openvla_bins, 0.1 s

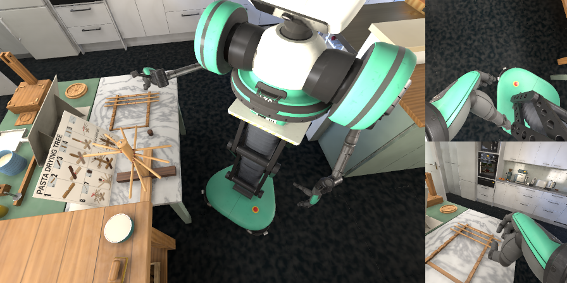R -353 -298 1006, -51 36 78, -20 -93 29, 12, tips 17 28 106, 17 66 107, 7 44 74, -10 40 66, -21 39 59. L 460 287 1056, -52 3 85, -26 -96 -13, 96, tips 15 12 123, 21 -106 124, 4 -106 125, -13 -107 122, -28 -104 102. Base. Camera 1718, -3 -53 -85

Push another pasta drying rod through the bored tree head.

128 128 128 128 128 128 32 128 128 128 128 128 128 128 128 128 128 128 128 128 128 128 128 128 128 128 128 128 255 128 128 128 128 128 128 128 128 128 128 128 128 128 128 128 126 113 126
